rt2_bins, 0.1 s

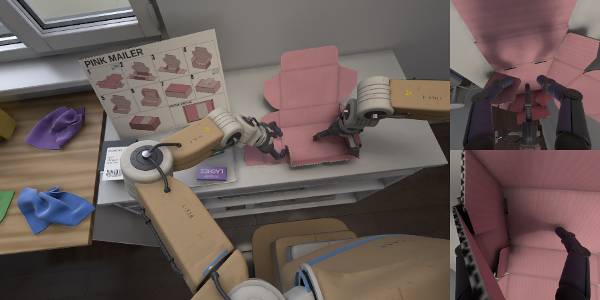R 451 -61 785, 21 -9 -97, 0 100 -9, 110, tips 0 -64 146, 0 63 147. L 439 127 810, 17 -57 -80, 98 0 20, 41, tips 0 29 146, 0 -29 147. Base. Camera 108 282 1559, 40 4 -91, -9 -99 -8

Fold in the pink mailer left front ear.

0 128 128 128 128 128 128 64 128 128 128 128 128 128 126 119 126 128 128 127 177 128 128 128 128 128 128 128 128 128
